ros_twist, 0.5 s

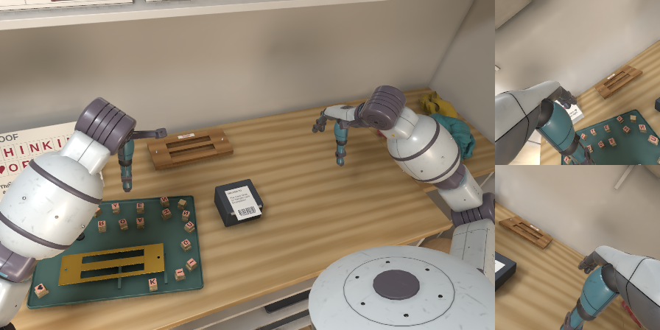R 720 -283 245, 0 0 -100, 100 0 0, 119, tips 21 -14 152, 30 130 154, 6 130 155. L 732 306 295, 0 0 -100, -100 0 0, 119, tips 22 14 152, 30 -130 154, 6 -130 154. Base. Camera 36 328 1018, 61 -32 -72, -34 -93 12

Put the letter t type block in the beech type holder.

right_twist: {linear: {x: 0.000, y: 0.000, z: 0.000}, angular: {x: 0.00, y: 0.00, z: 0.00}}
right_gripper: {position: 0.119}
right_thumb: {thumb_x: 0.000, thumb_y: 0.000, thumb_z: 0.000}
right_index: {index_x: 0.000, index_y: 0.000, index_z: 0.000}
right_middle: {middle_x: 0.000, middle_y: 0.000, middle_z: 0.000}
left_twist: {linear: {x: 0.000, y: 0.000, z: 0.000}, angular: {x: 0.00, y: 0.00, z: 0.00}}
left_gripper: {position: 0.119}
left_thumb: {thumb_x: 0.000, thumb_y: 0.000, thumb_z: 0.000}
left_index: {index_x: 0.000, index_y: 0.000, index_z: 0.000}
left_middle: {middle_x: 0.000, middle_y: 0.000, middle_z: 0.000}
cmd_vel: {linear: {x: 0.098, y: -0.121}, angular: {z: 0.072}}
